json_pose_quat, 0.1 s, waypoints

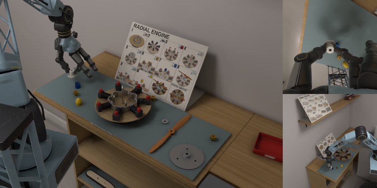R 677 175 995, 0 -6 -100, -3 -100 6, 21, tips 0 -22 176, 30 111 168, 0 22 178, -30 111 168. Base. Camera -526 -553 1844, 77 24 -59, 31 -95 1
{"arm": {"position": [0.677, 0.175, 0.995], "rotation": [0.030, 0.999, -0.013, 0.001], "gripper": 0.021, "thumb": [0.000, -0.022, 0.176], "index": [0.030, 0.111, 0.168], "middle": [0.000, 0.022, 0.178], "ring": [-0.030, 0.111, 0.168]}, "base": [0.000, 0.000, 0.000]}

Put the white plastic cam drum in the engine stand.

{"arm": {"position": [0.667, 0.150, 1.006], "rotation": [0.027, 0.997, -0.071, -0.003], "gripper": 0.007, "thumb": [0.000, -0.018, 0.175], "middle": [0.000, 0.017, 0.177], "ring": [-0.030, 0.111, 0.167]}, "base": [0.001, 0.000, 0.000]}
